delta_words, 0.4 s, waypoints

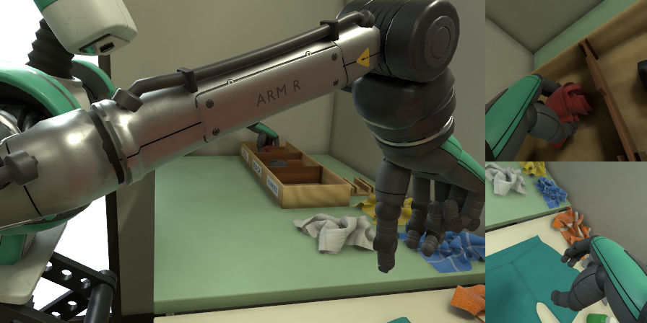R 170 178 354, -1 100 1, 78 0 63, 49, tips 15 15 125, 23 79 126, 6 79 126, -10 40 66, -22 39 59. L 106 352 1377, 4 100 1, -93 4 -38, 21, tips 15 -29 125, 23 -64 125, 6 -65 125, -10 -41 65, -22 -39 59. Base. Camera 377, 1 26 97, 100 -4 0

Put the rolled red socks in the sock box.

R right 0t500500500m500500500r500500500l500499499 L right 0 open 7t500504500i500496500m500497500r500500501l500500500 B500500500
